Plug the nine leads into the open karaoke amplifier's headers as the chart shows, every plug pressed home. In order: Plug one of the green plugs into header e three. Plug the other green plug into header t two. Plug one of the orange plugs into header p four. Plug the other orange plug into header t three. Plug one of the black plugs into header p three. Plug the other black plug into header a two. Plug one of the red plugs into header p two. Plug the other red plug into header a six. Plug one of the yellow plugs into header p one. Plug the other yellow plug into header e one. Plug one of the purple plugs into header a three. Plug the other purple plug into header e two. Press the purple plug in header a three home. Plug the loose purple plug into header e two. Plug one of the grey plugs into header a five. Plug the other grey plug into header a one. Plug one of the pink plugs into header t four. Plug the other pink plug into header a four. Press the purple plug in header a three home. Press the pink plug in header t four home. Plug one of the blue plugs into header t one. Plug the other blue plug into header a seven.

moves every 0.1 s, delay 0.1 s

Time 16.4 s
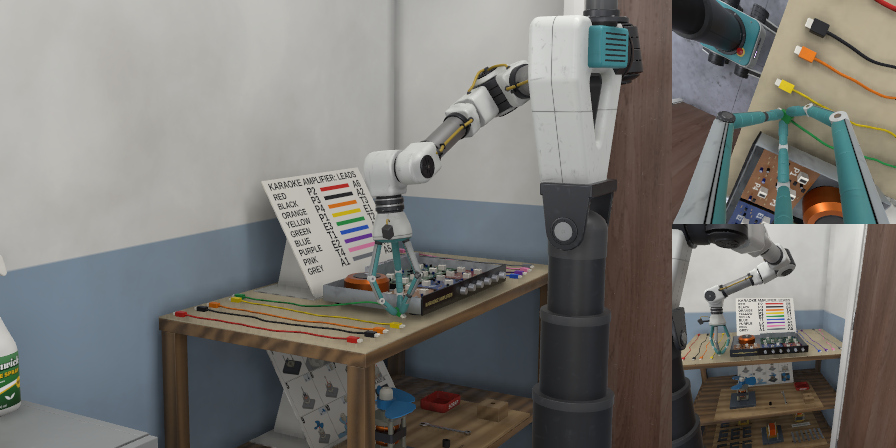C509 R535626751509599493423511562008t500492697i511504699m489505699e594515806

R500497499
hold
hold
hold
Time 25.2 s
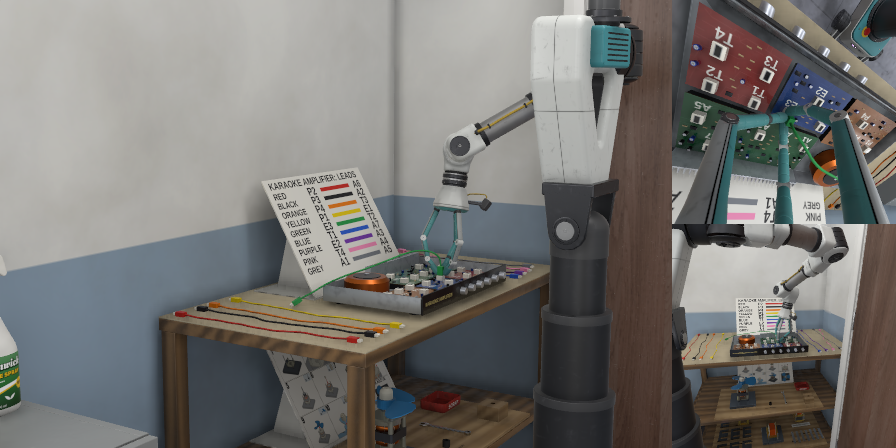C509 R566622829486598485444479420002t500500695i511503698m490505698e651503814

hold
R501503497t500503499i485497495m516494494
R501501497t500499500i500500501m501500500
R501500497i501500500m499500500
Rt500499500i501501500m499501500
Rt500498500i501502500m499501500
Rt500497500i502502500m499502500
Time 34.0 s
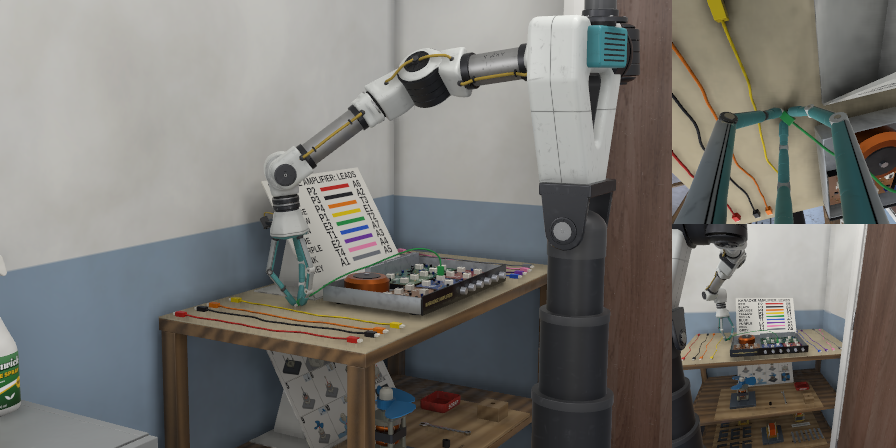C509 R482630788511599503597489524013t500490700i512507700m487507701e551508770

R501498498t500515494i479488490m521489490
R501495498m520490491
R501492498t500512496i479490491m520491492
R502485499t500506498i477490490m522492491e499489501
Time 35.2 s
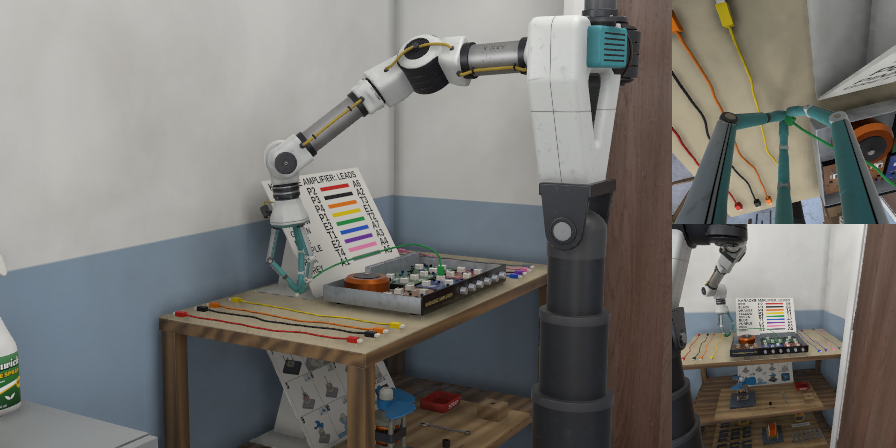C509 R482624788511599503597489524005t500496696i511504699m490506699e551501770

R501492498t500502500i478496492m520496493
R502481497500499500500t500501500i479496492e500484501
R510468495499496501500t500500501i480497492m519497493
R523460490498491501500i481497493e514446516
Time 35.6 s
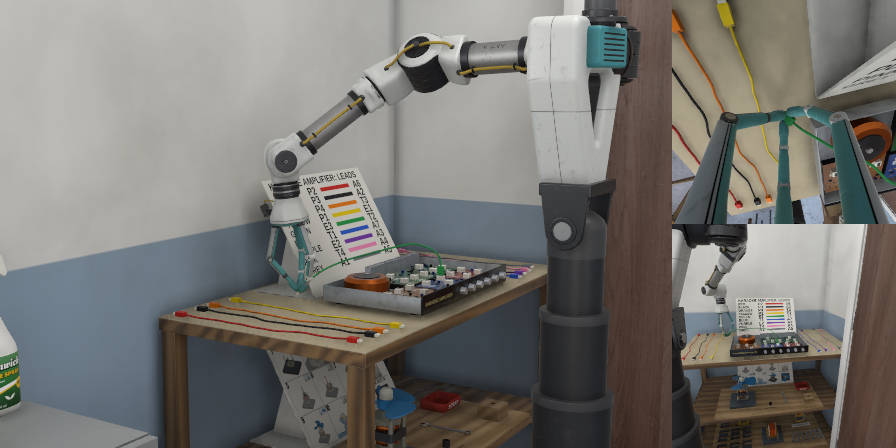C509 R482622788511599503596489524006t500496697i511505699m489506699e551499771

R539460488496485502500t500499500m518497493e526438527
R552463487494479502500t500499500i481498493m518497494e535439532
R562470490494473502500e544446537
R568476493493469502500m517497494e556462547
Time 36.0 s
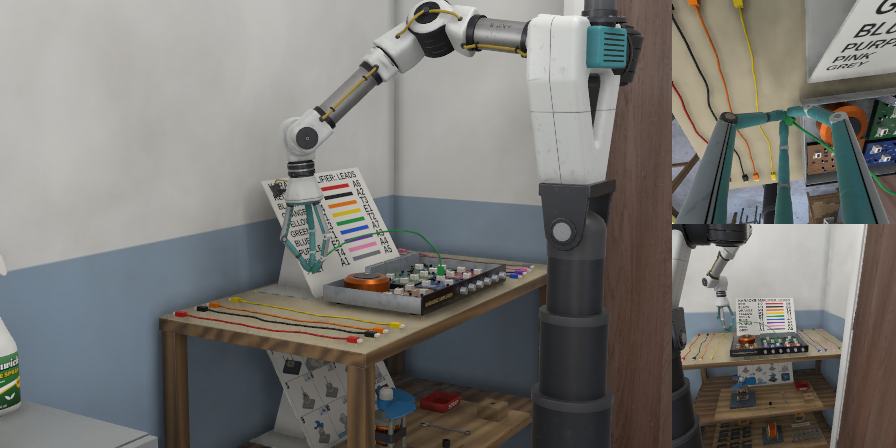C509 R491610785508600501592492537007t500495697i511505699m489506699e558480778

R571481497494467503500e568481557
R571485499493465503500e580500564
R570487502494464504500i482497494e588515564
R568489505494462504500e593528559
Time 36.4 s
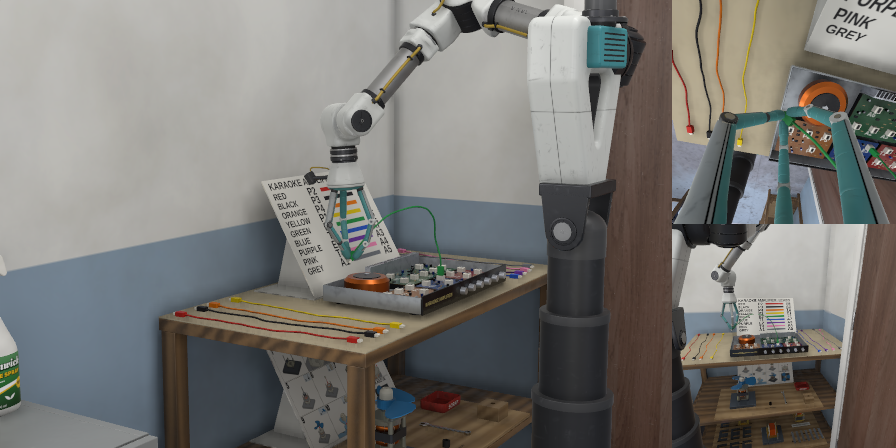C509 R513603784505600497573498568007t500495697i511505699m489506699e578469794

R566490509495460505500e597537551
R563492513495458505500e598542541
R560493518496457506500e596545530
R557494522496456506500e590542519
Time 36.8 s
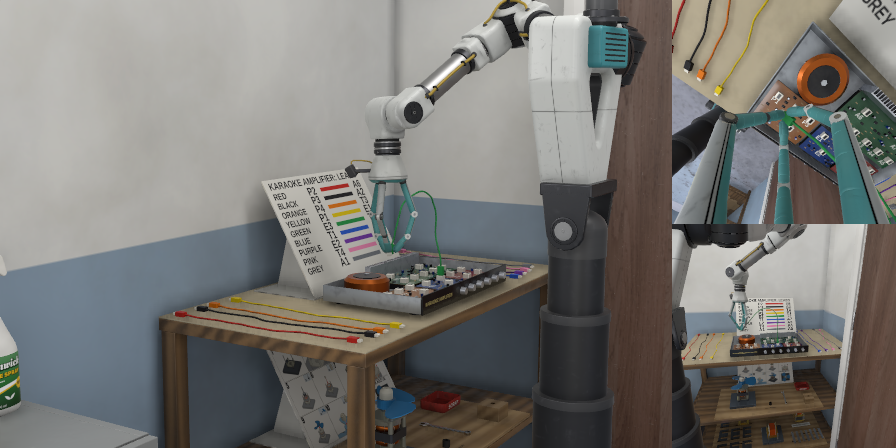C509 R535600786502600492537506593007t500495697i511505699m489506699e609479811

R553495525497455507500e584533510
R549496528497454507500e575528502
R545497529498454508500
R542499531498454508500
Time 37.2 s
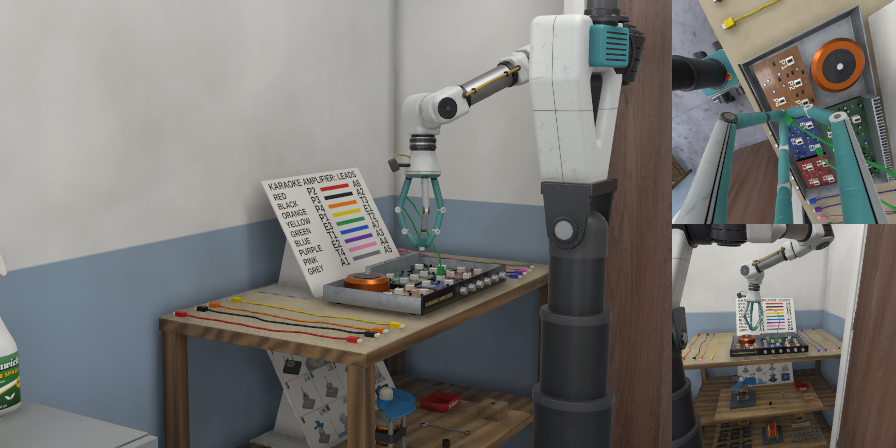C509 R553599794498599489487511599007t500495697i511505699m489506699e637490815

R539498532498454509500
R536499534498454509500e547506491
R534500535499454510500e541504490
R531501535499454511500
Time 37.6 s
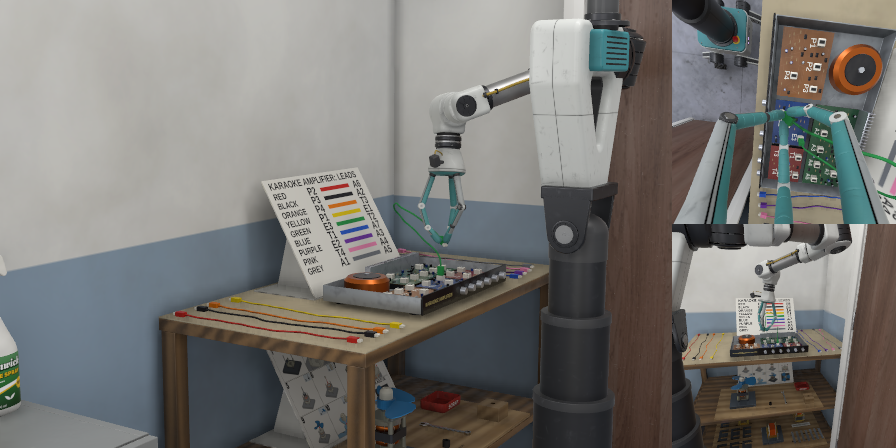C509 R566599804495599485439509579007t500495697i511505699m489506699e656495813

R528502536500454511500
R525502537500454512500
R523503539500454513500
R520503540501454513500
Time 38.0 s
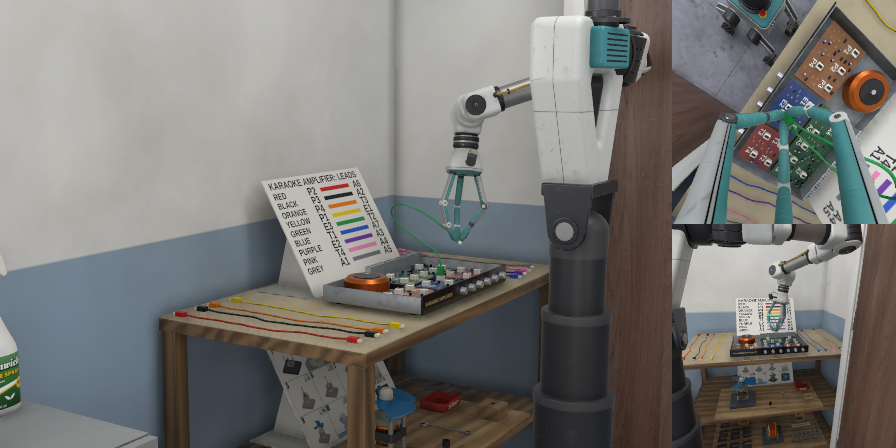C509 R575599816491598480408500539007t500495697i511505699m489506699e666497810

R517504541501454514500
R513505541502455515500
R509506543502455515500
R505507544503455516500e478499509
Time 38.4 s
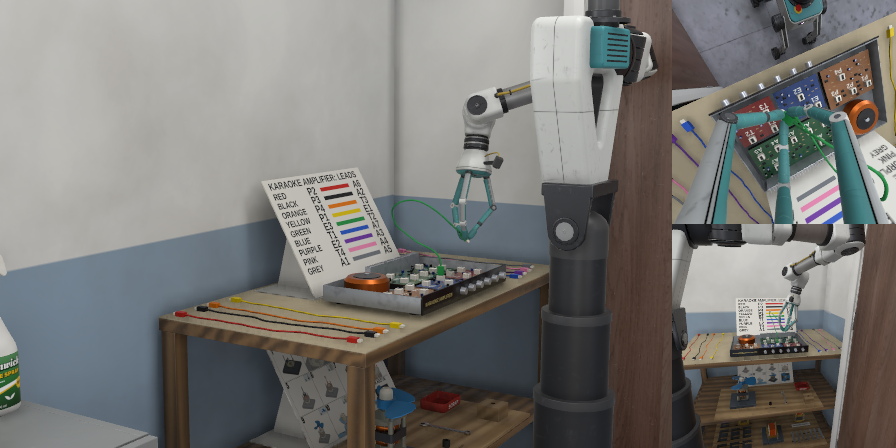C509 R581601829487596475402484489007t500495697i511505699m489506699e668498809

R500509545504455516500e470498510
R497513546504456517500
R496520540504462515500
R496528530503471512500
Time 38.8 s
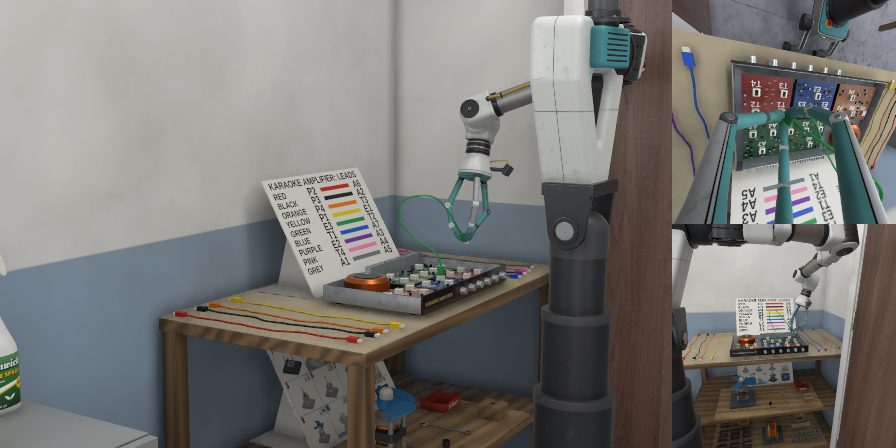C509 R582604844484594471423469444007t500495697i511505699m489506699e660498812

R498531517503482507500
R499528507502491504500
R500519501
R501510499
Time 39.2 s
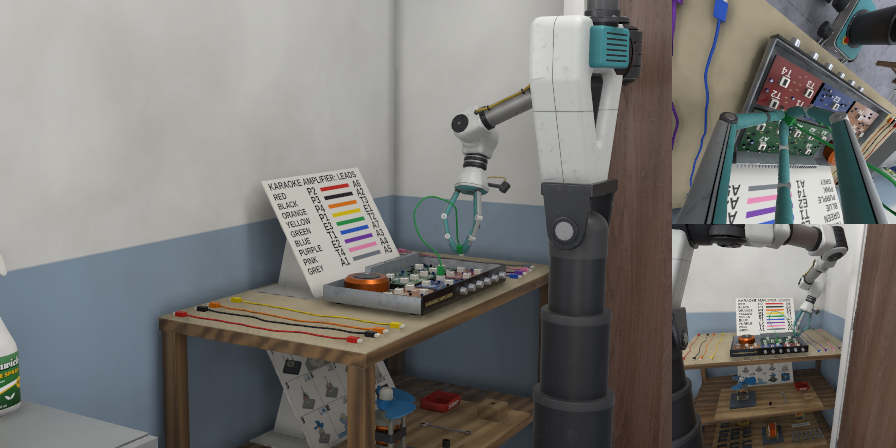C509 R581614852482593468444464425007t500495697i511505699m489506699e650501814

hold
hold
hold
hold
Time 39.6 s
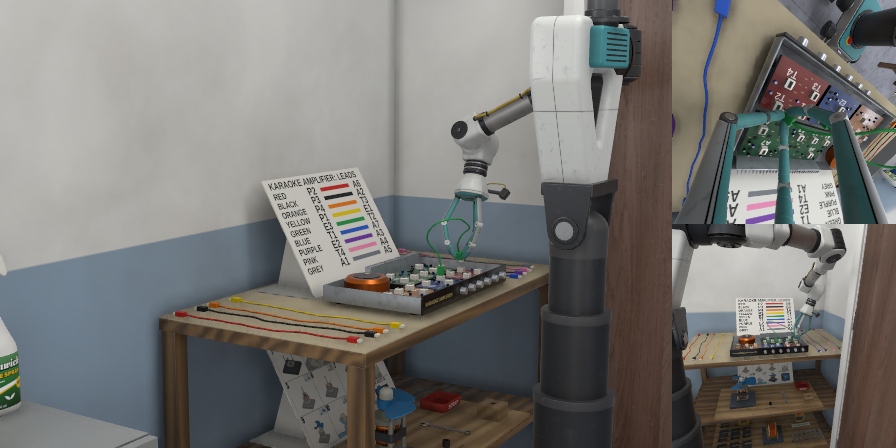C509 R581617852481593469445464425007t500495697i511505699m489506699e648503814

hold
R500498498
hold
R499498498
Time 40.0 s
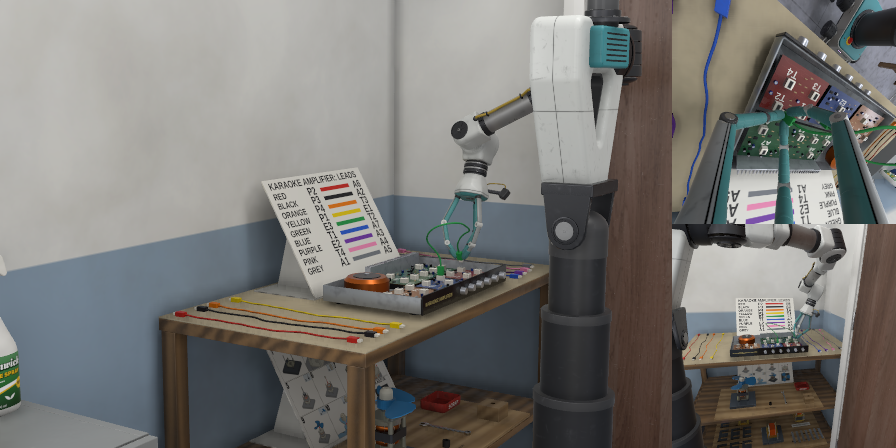C509 R581617852481593469445464425007t500495697i511505699m489506699e648503814

hold
hold
hold
R501503499497497502500
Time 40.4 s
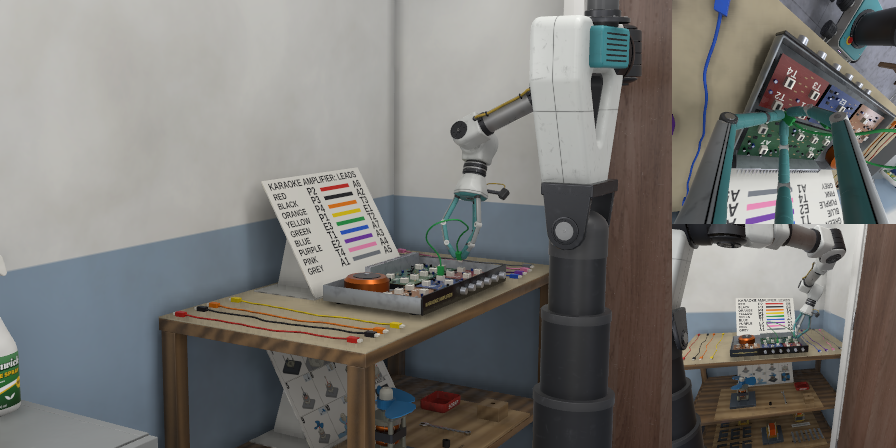C509 R580617852481593469445464425007t500495697i511505699m489506699e648503814

R502508500495495503500
R501510500495495503500
R500508499497497502500
R501505498
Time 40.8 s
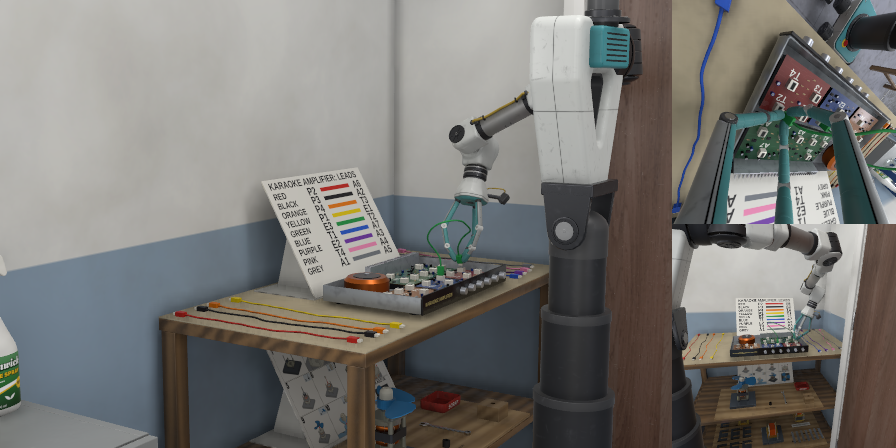C509 R581619852480591464449459424007t500495697i511505699m489506699e644505815

R501502498
R501500498504500498500
R501498499507500496500e503494500
R501497499510500494500
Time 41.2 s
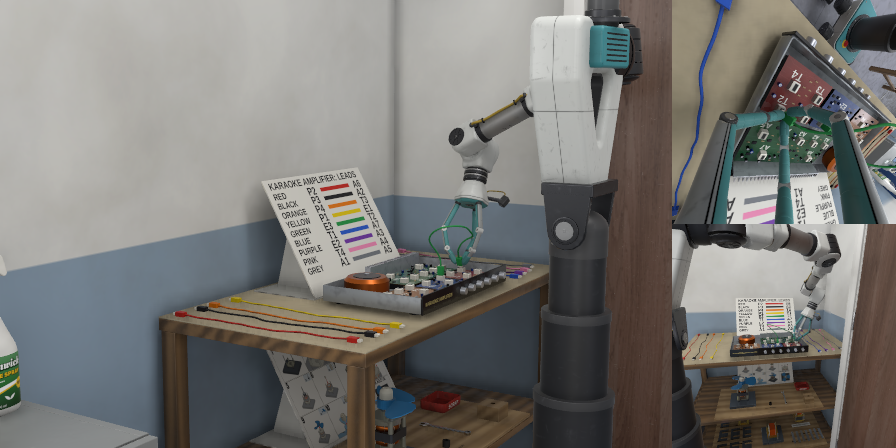C509 R581621852481591464450460424008t500495697i511505699m489507699e643506815

R501497499511500493500
R501498499511500493500t500505498i486493495m513491495
R501498499511500493500
R501499499
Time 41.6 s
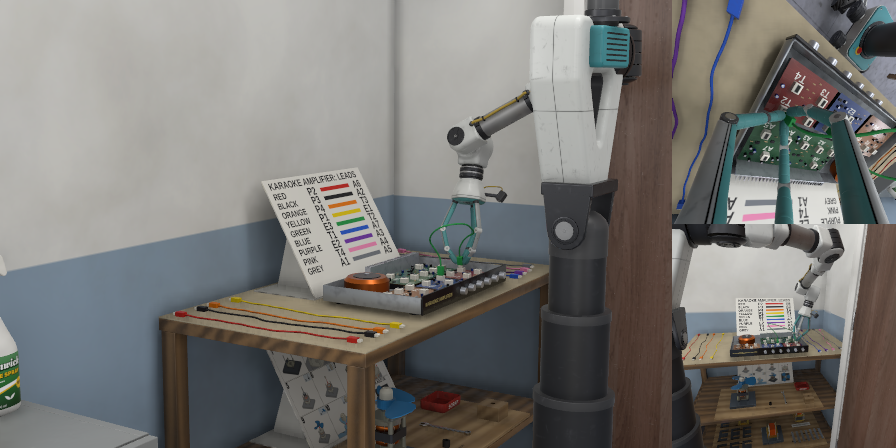C509 R581620853488596475447473420006t500497697i511504699m489505699e646503815

Rm514495495
R501500499502500499500i486495495
hold
hold
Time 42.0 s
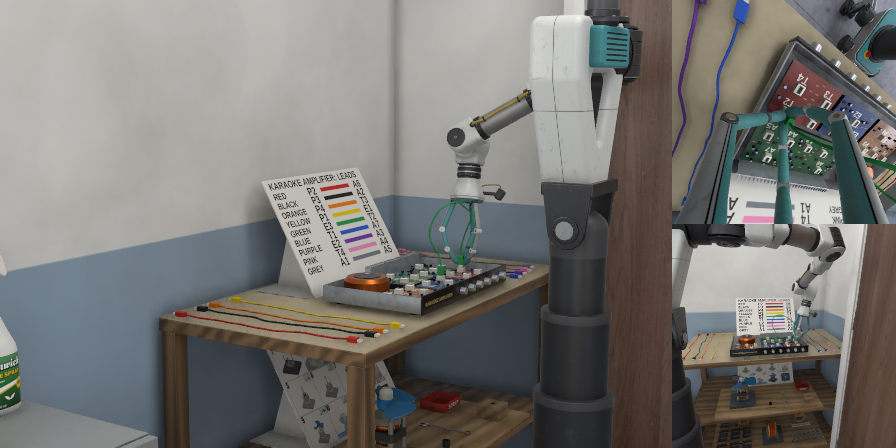C509 R582620854491598480446479418005t500497697i511503699m489505699e647502815

hold
Ri486496495
Rm515496495
hold
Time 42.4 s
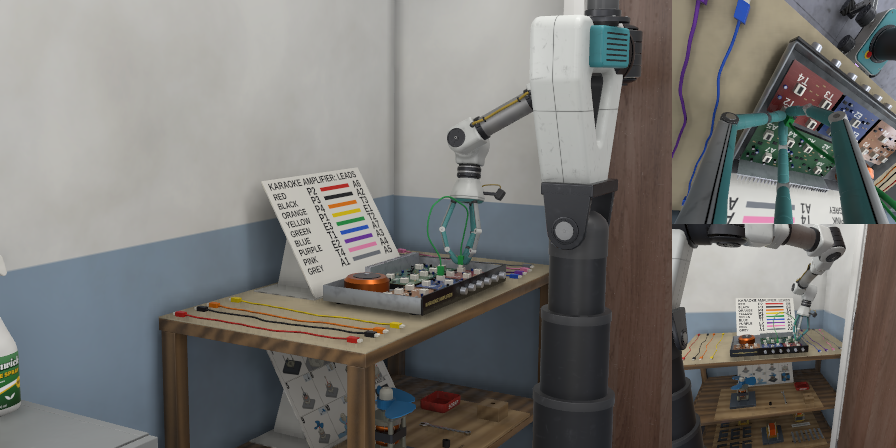C509 R582620854491598481446479418005t500497697i511503699m489505699e648502815

hold
hold
Ri485496495
hold
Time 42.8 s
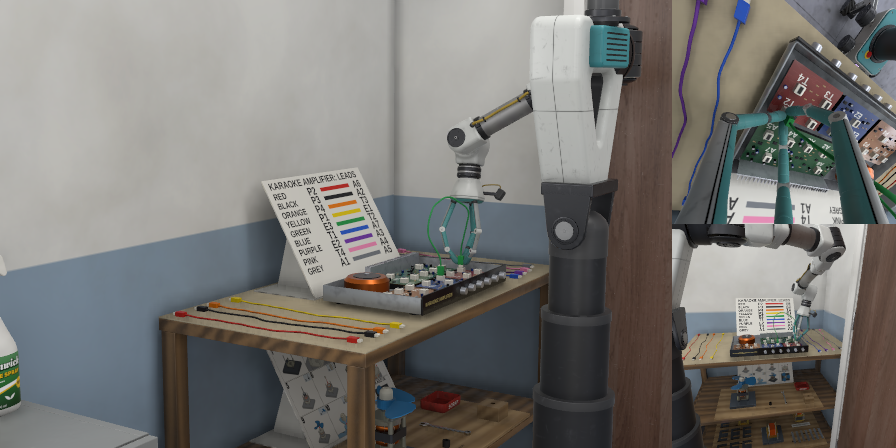C509 R582620854491598481446479418005t500497696i511503699m489505699e648502815

hold
hold
R502500498500503500500i485497495
R503501498500505500500t500509496i477492490m523491490
R503502499500505500500t500516492i468487484m532486484
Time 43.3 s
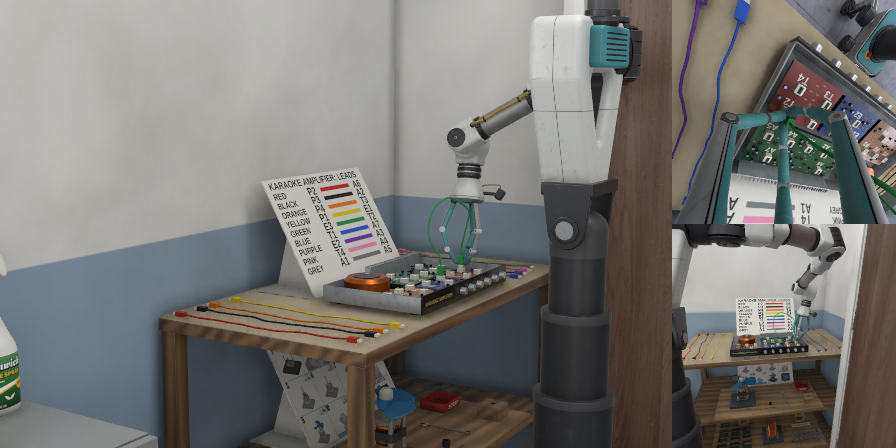C509 R582620854491598481446479419005t500497696i511503699m489505699e648502814

R503502499i467486484m533485484
R502502499t500514494i467487484
R501503499t500513495m533485484
hold
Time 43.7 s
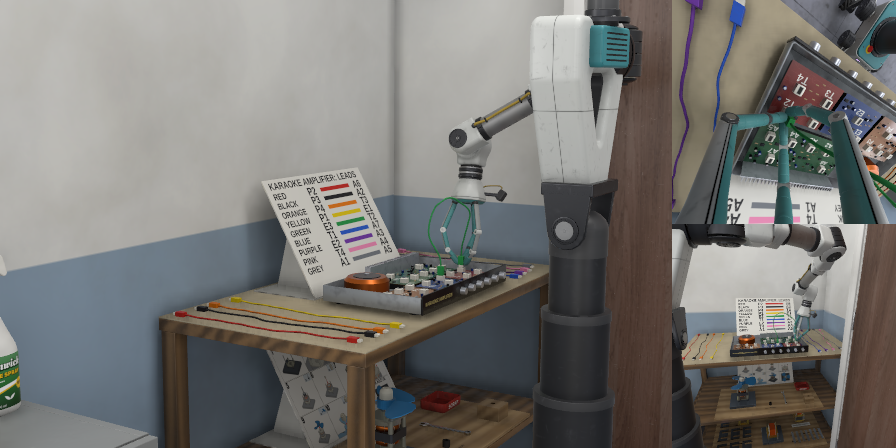C509 R582621854490598481442479421002t500500695i510503698m490505698e648502814

R500504498
R501504497i466488484
hold
R501505497
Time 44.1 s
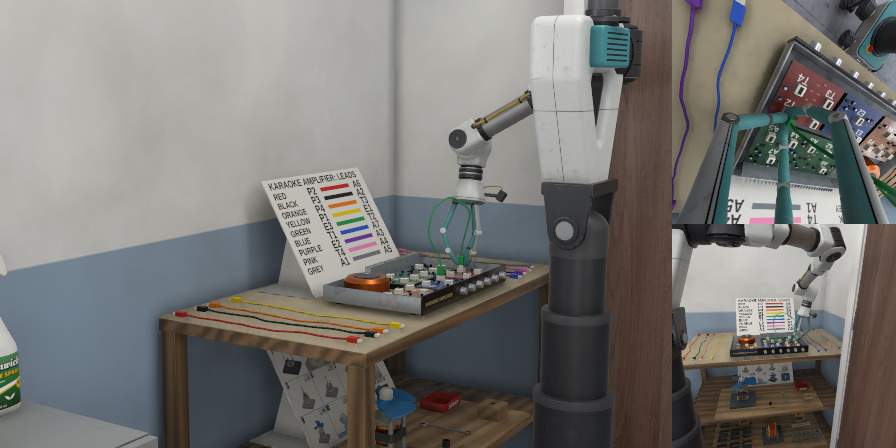C509 R582621854490598481442479421002t500500695i510503698m490505698e648502814

R501505498t500512495i465489483m534486483
R501506498
Rt500511495m533487484e493501501
R500506497i466490484
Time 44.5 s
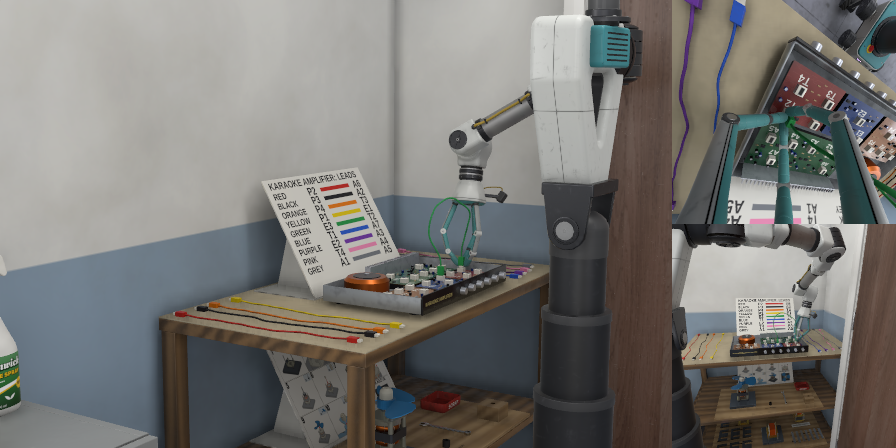C509 R582622854490598481442479421002t500500695i510503698m490505698e648502814

R500506496t500513494i470487485m534486484
R499504496t500512495m527484486
Rt500489506i501504503m497502503
R499505497t500492506i498503503m500501503
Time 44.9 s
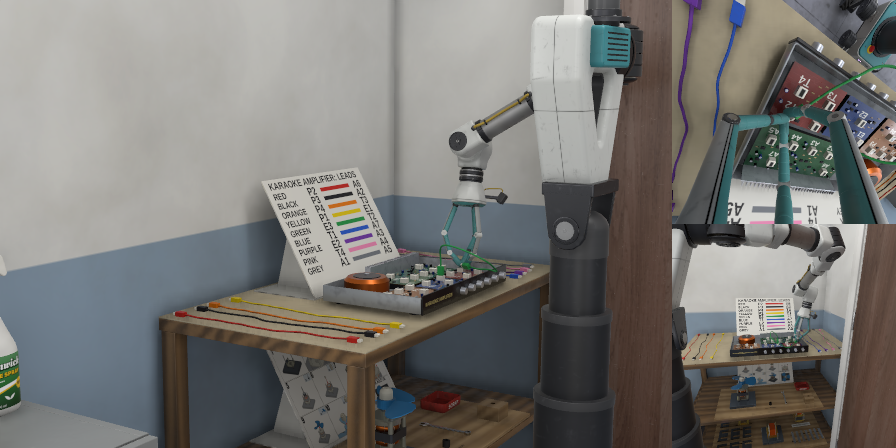C509 R582623854490598481442479421000t500503694i508500697m494503697e647502815

hold
R500500499t500498503i495502501m502500502
Rt500499502i494501500m503500501
Ri493500500m504499501
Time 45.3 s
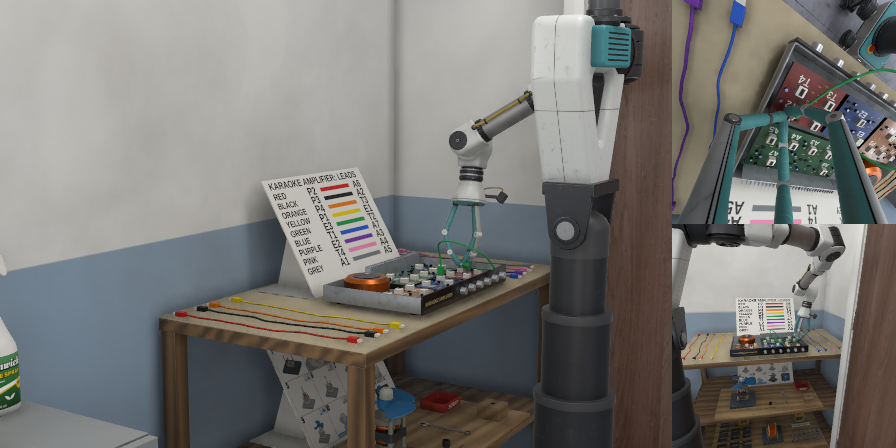C509 R582622854490598481442479421000t500499698i509501700m493503699e647502815

Rt500497501i493500499
Ri495501499m504499500
Rt500499500i491499497m503499499
Rt500501499i489498496m505498498
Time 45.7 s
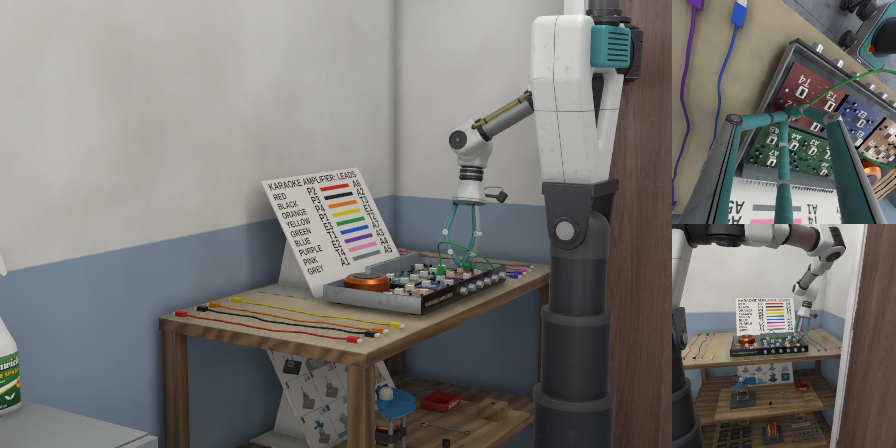C509 R582622854490598481442479421000t500499698i509501701m493503700e647502815

Rm505499498
Rm505499498
R499501498t500499500i490498496
R499500498
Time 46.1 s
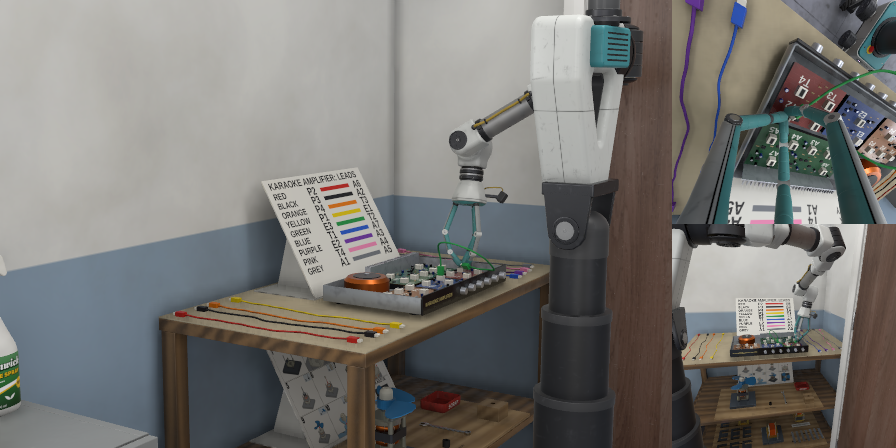C509 R582622854490598481442479421000t500500697i509501701m493504699e647502815

R499497498m504499499
R499493498i490499497m504500499
R499487498t500493501i495501498m500502500
R499481497502500500500t500485502i503506499m494506500
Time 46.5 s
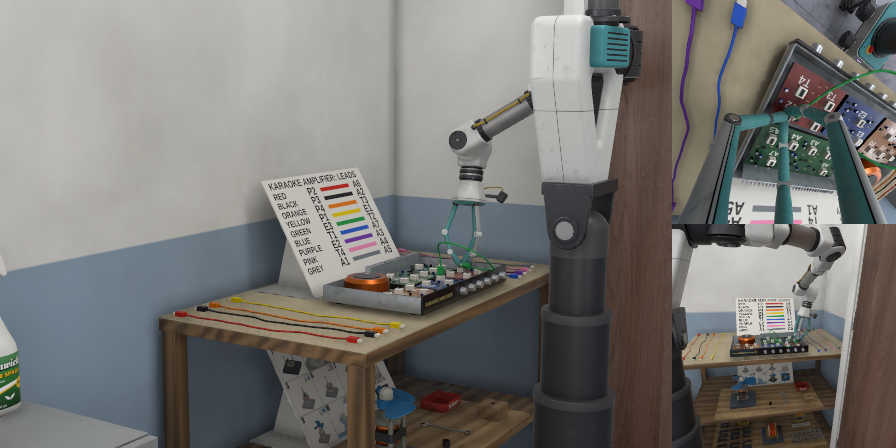C509 R582622854490598481442479421000t500500697i508501700m492504699e648502814

R500474496506500497500t500480502i508509499m491507500
R500469495511500495500t500487501
R499467494515500492500
R498470494516500493500t500500501m499500500
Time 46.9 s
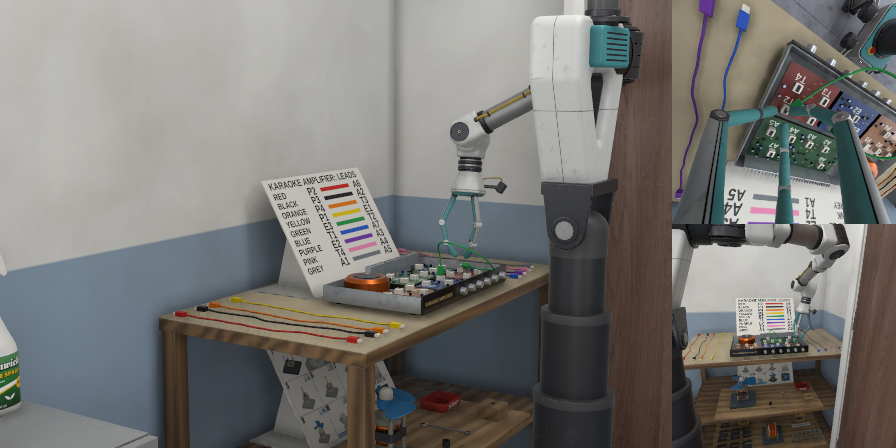C509 R582615854493599486442484420025t500481699i515509699m484511699e652499814

R498479496512500495500t500501500m501499500
R499489497506500497500t500501500i500499500
Rt500501500
R500498499
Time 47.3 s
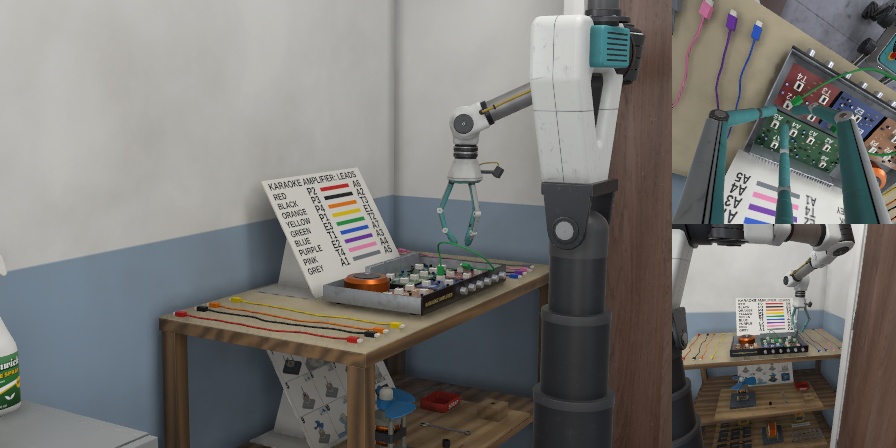C509 R582608854499600500441500419026t500481699i516510699m483510699e656497813

hold
Rt500501500i499500500m501499500
hold
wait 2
R501500496501494501500
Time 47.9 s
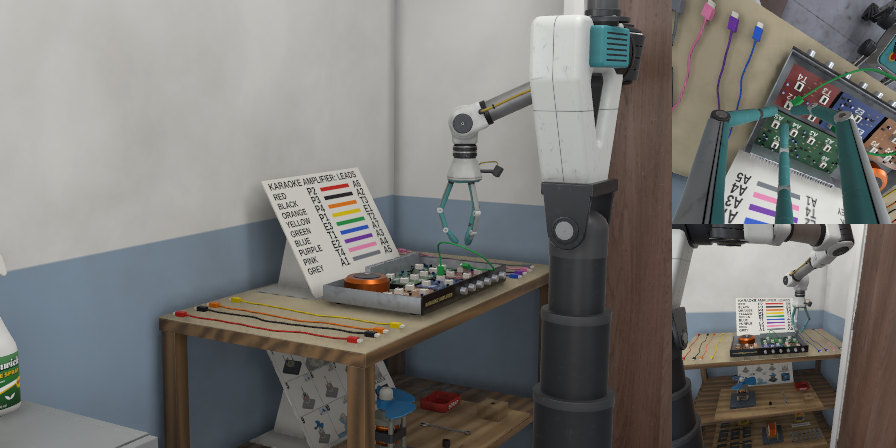C509 R582608854500600500441500419023t500482699i515509699m485509699e656497813

R501501494503487502500
R502502492504477502500
R502503490506471502500
R502504488507465502500
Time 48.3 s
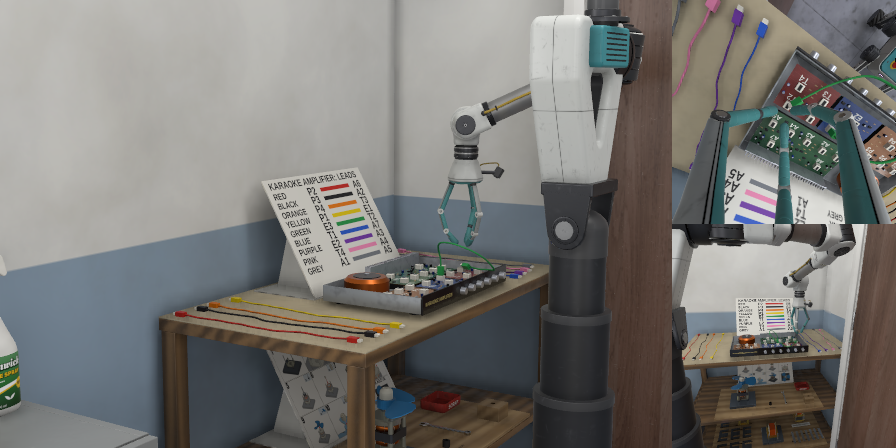C509 R582608854498600502451501413023t500482699i515509699m485509699e658497812

R501506487508462502500
R502507487509460502500
R502507487509460501500
R502508487510460500500
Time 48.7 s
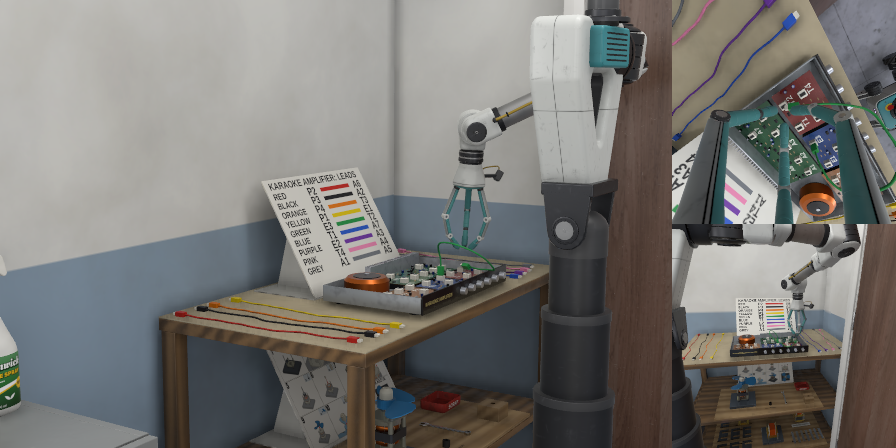C509 R582610851494599509490508401023t500482699i515509699m485509699e663499811

R501510488510461499500
R502512490510464499500
R501513492509469499500
R501513494507477499500
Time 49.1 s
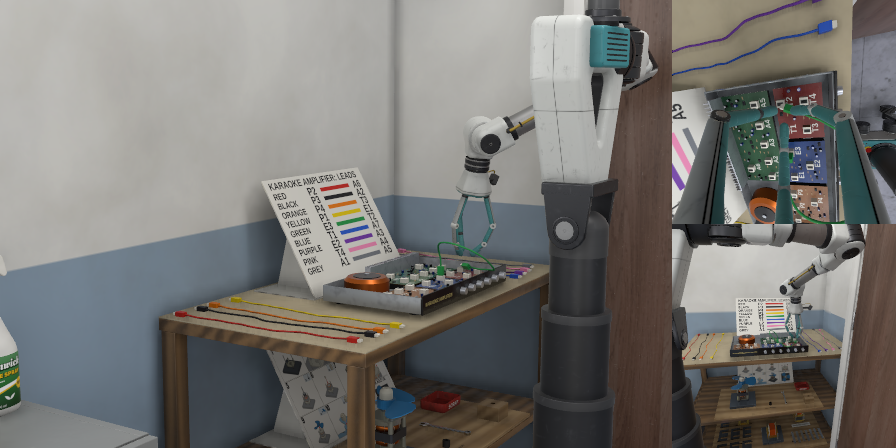C509 R582614848490598516533519407023t500482699i515509699m485509699e668501809

R501511497505484499500
R501508498
hold
hold
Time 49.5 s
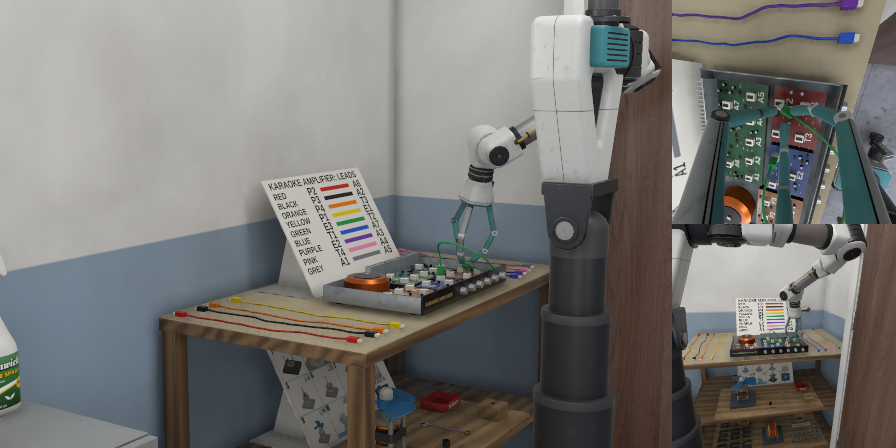C509 R582618847487597520553524418023t500482699i515509699m485509699e669502809

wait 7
R500499499
hold
hold
hold
R500501499
R500504499
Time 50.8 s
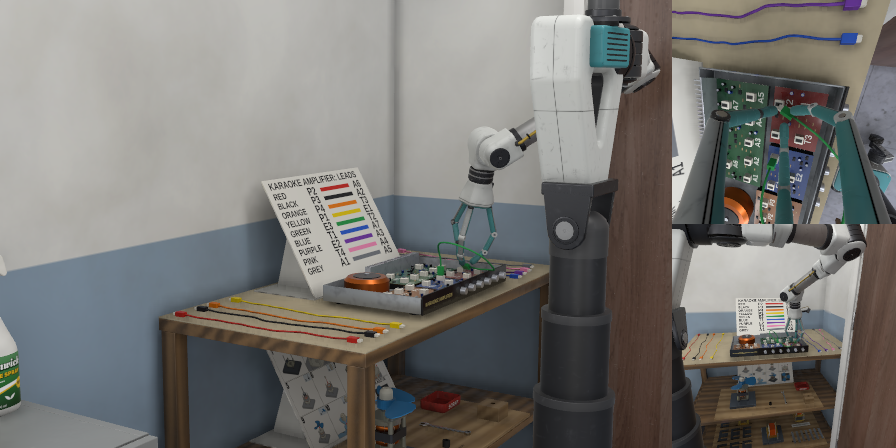C509 R582618847487597520553524419023t500482699i515509699m485509699e668502809

R501506499500501500500
R500506499
R500505499
R500504499
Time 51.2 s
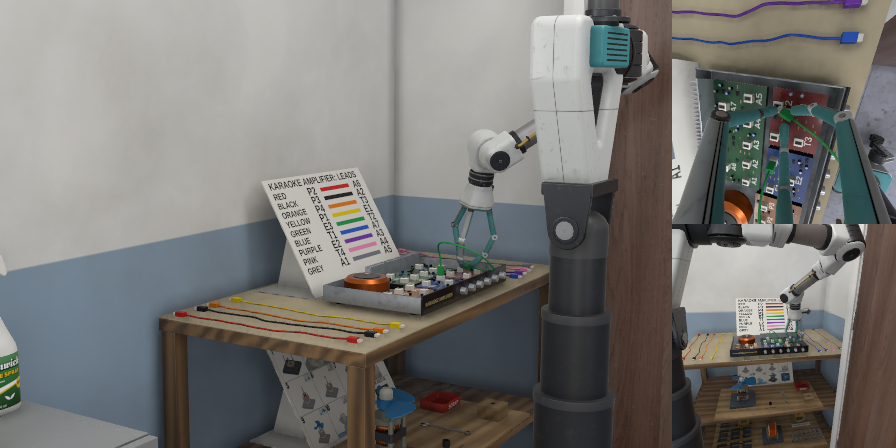C509 R583620847487597520553524418023t500482699i515509699m485509699e668502809

hold
hold
hold
hold
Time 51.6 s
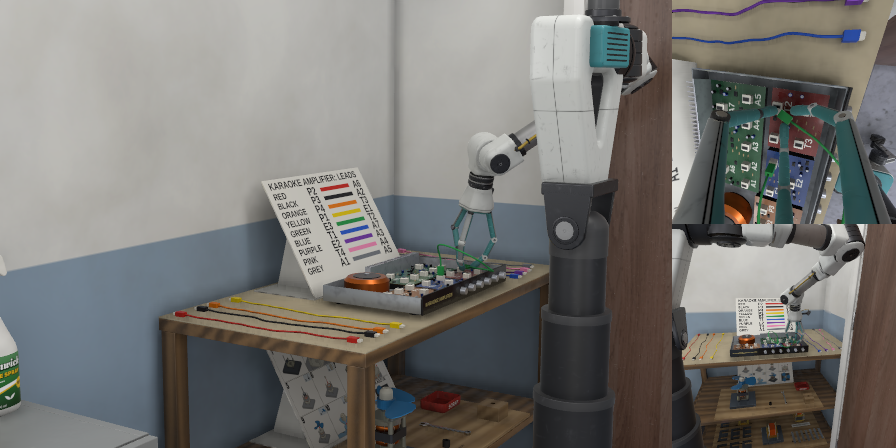C509 R583622848487597520552524418023t500482699i515509699m485509699e667503809

R500498498
hold
hold
hold
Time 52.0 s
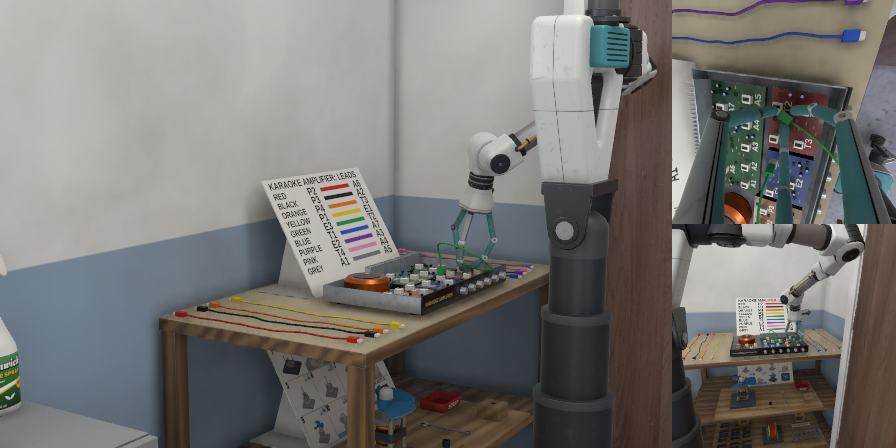C509 R583622847487597520552524418023t500482699i515509699m485509699e667503809

hold
hold
R500496498
R500493498
